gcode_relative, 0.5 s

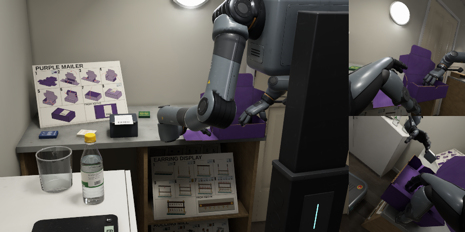R 420 -87 868, 1 2 -100, 5 100 2, 77, tips 17 0 124, 28 94 125, 6 94 125, -17 94 121. L 352 178 946, 16 -89 -42, -88 6 -46, 96, tips 17 13 122, 29 -106 123, 6 -107 125, -18 -107 121. Base. Camera -966 691 1457, 91 -26 -33, -27 -96 2

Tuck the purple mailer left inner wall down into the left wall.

T1 G91 G1 X0.0 Y0.0 Z0.0 A0.0 B0.0 C0.0 S81.0
T1 M100 (middle) 0.0 1.4 0.2
T2 G91 G1 X-13.5 Y22.2 Z-35.2 A16.4 B-8.6 C7.5 S96.0
